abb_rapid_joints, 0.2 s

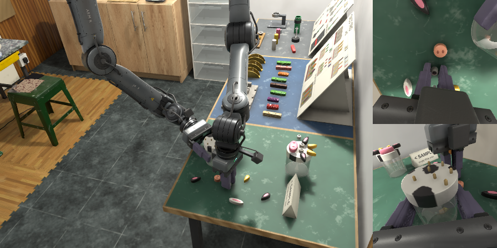R joints 17 5 -110 52 62 -12 -129, 360 79 42, 84 48 -24, 50 -87 0, 71. L joints 16 -2 -21 61 -15 -77 -101, 477 88 17, 0 0 -100, -70 71 0, 17. Torso joints 592. Base. Camera 1169 -88 806, -79 8 -61, 17 98 -9
T_ROB_R: MoveAbsJ [17.2,4.8,-110.3,52.4,62.4,-11.6,-128.7], vmax, fine, tool0;
T_ROB_R: g_MoveTo 70.8;
T_ROB_L: MoveAbsJ [16.1,-2.5,-20.7,60.9,-14.7,-76.7,-100.6], vmax, fine, tool0;
T_ROB_L: g_MoveTo 17.4;
Set_torso [592.0];
Set_base [0.0,0.0,0.0];

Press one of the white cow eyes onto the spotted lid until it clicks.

T_ROB_R: MoveAbsJ [17.1,4.8,-110.3,52.3,62.4,-11.5,-128.6], vmax, fine, tool0;
T_ROB_R: g_MoveTo 66.2;
T_ROB_L: g_MoveTo 0.3;
Set_base [-0.1,0.2,0.0];
